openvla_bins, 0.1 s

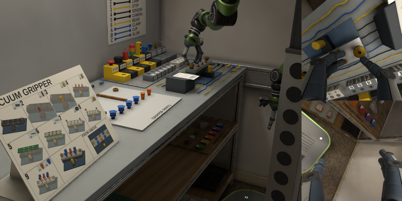R 605 78 1851, -15 64 75, -3 -76 64, 126, tips 0 -75 146, 12 74 147, -12 74 147. L 226 -212 1910, 6 92 38, -89 22 -40, 35, tips 0 29 146, 12 -23 146, -12 -23 146. Base. Camera 1440, 1 -94 -35

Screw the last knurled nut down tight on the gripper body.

128 128 128 128 128 128 255 128 128 128 128 128 128 128 128 128 133 128 127 128 128 128 59 128 128 128 128 128 128 128 128 128 128 128 128
